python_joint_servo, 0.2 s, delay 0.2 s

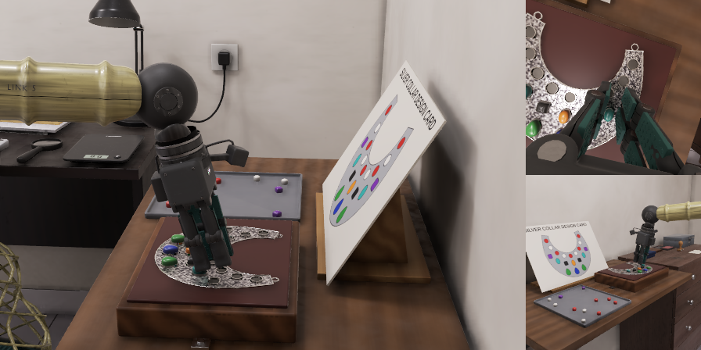R joints 122 55 56 89 -76 -71 19, 852 -432 929, 25 4 -97, 17 -99 0, 19. Torso joints 484. Base. Camera 1123 -1292 1380, -21 91 -35, 97 23 1
arm.servo_j([2.138, 0.960, 0.981, 1.547, -1.335, -1.233, 0.328])
arm.gripper.move(0.019)
torso.move(0.484)
base.move(0.000, 0.000, 0.000)

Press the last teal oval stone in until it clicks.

arm.servo_j([2.138, 0.955, 0.982, 1.538, -1.330, -1.236, 0.323])
